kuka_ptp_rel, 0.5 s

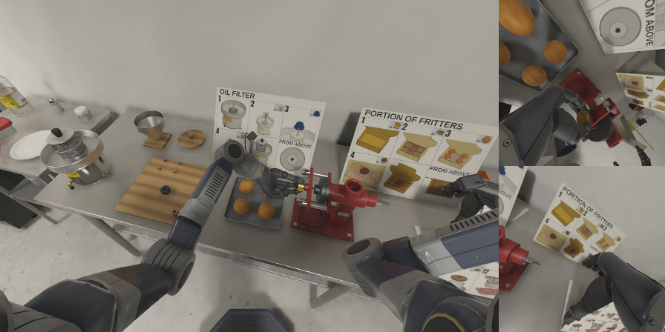R joints 22 36 39 116 -1 -115 -37, 357 -477 1071, 0 0 -100, 91 -42 0, 96, tips 15 -12 123, 21 106 124, 4 106 125, -13 107 122, -28 104 102. L joints -14 36 -11 63 58 -84 97, 485 -152 990, -25 -97 0, -12 3 99, 21, tips 16 -29 124, 23 -64 125, 6 -66 125, -9 -40 59, -21 -40 54. Torso joints 670. Base. Head 0 50. Camera 110 -1 1527, 64 0 -77, 0 -100 0

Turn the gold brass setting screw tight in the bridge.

L: PTP_REL {A1 -0.69, A2 -16.58, A3 1.84, A4 9.42, A5 12.83, A6 31.56, A7 -55.93}
L: GRIP(5.2)
L: SET_thumb({thumb_x 0.6, thumb_y -5.1, thumb_z -2.5})
L: SET_index({index_x -0.1, index_y 2.4, index_z -1.0})
L: SET_middle({middle_x -0.5, middle_y 3.0, middle_z -1.6})
L: SET_ring({ring_x -0.4, ring_y -1.3, ring_z -2.4})
L: SET_little({little_x -0.6, little_y -1.9, little_z -2.3})
